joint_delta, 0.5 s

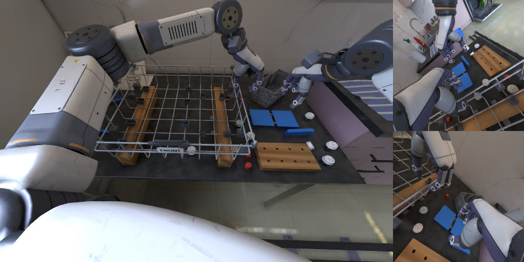R joints 81 48 -60 108 68 -85 36, 573 -176 217, 0 0 -100, 94 33 0, 34, tips 15 13 124, 15 80 125, 6 44 74, -10 40 66, -21 39 59. L joints 101 22 -88 79 110 -63 -19, 583 -26 222, 0 1 -100, -25 97 1, 36, tips 15 -21 124, 24 -72 125, 6 -72 125, -10 -40 66, -22 -39 59. Torso joints 568. Base. Camera 122 21 513, 59 17 -79, 28 -96 0

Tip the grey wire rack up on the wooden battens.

R446596526544549558407501t501499500i500500500m500500499r500500500 L492502498504495506500501t500500500i500500500m500500500r500500500l500500500 B500500500
